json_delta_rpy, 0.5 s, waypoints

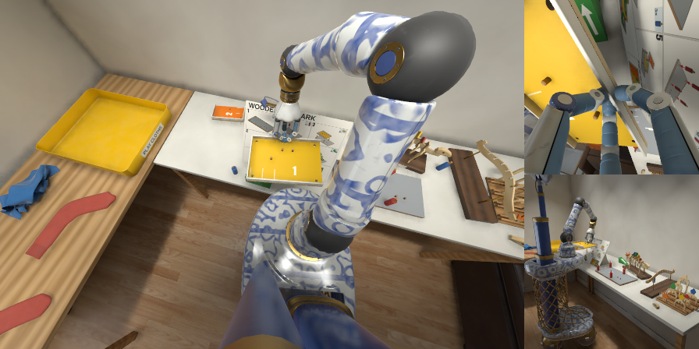R 391 99 237, -32 -2 -95, 54 -83 -17, 1, tips 0 -8 144, 10 6 146, -6 0 145. Base. Camera -1 155 784, 40 3 -92, 7 -100 0

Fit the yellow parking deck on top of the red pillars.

{"arm": {"position": {"x": 0.0, "y": 0.2, "z": 0.6}, "rotation": {"roll": 0.0, "pitch": 0.4, "yaw": 0.0}, "grip": 0.24, "thumb": {"thumb_x": 0.0, "thumb_y": 24.3, "thumb_z": -17.4}, "index": {"index_x": -33.9, "index_y": -20.7, "index_z": -30.9}, "middle": {"middle_x": 31.9, "middle_y": -14.8, "middle_z": -30.9}}, "base": {"forward": -26.5, "left": -119.8, "turn_left": -5.2}}
